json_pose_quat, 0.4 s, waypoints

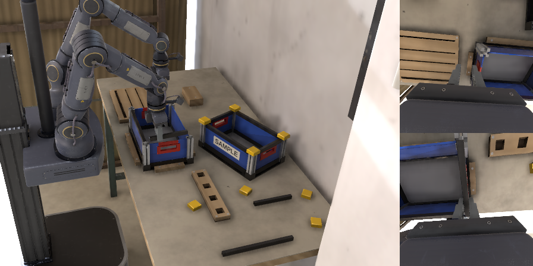R 368 -225 125, 6 0 -100, 0 -100 0, 11. L 460 98 147, 0 0 -100, -1 -100 0, 26. Base. Camera 6 -1636 1086, 29 79 -54, 95 -32 4
{"right": {"position": [0.368, -0.225, 0.125], "rotation": [0.001, -1.000, 0.002, -0.029], "gripper": 0.011}, "left": {"position": [0.460, 0.098, 0.147], "rotation": [0.000, -1.000, 0.005, -0.001], "gripper": 0.026}, "base": [0.000, 0.000, 0.000]}

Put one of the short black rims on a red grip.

{"right": {"position": [0.366, -0.226, 0.108], "rotation": [0.001, -1.000, 0.003, -0.029], "gripper": 0.000}, "left": {"position": [0.461, 0.098, 0.147]}}
